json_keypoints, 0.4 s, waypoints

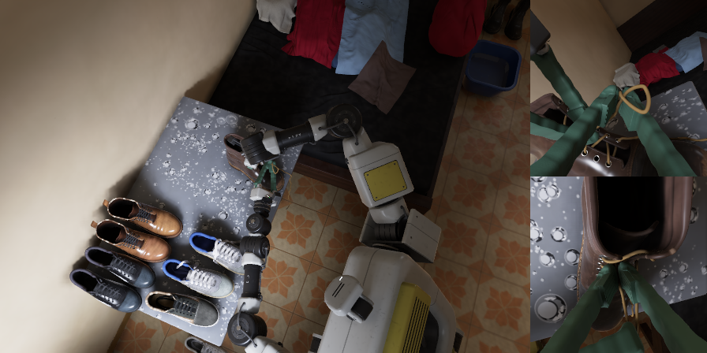R 681 -430 134, 16 -24 -96, 1 -97 25, 2. L 614 -428 150, 21 -98 0, -70 -15 -70, 2. Camera 352 135 1540, 17 -34 -93, -93 -38 -4
{"right": {"points": [661.8, -401.3, 248.8, 680.7, -419.6, 131.2, 680.9, -440.8, 136.6]}, "left": {"points": [588.8, -310.5, 150.3, 606.7, -429.4, 142.9, 621.9, -426.1, 157.9]}}

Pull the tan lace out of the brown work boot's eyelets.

{"right": {"points": [661.6, -401.4, 248.7, 680.5, -420.4, 131.3, 680.7, -440.1, 136.3]}, "left": {"points": [588.7, -310.5, 150.5, 599.7, -430.9, 136.1, 628.5, -424.7, 164.8]}}
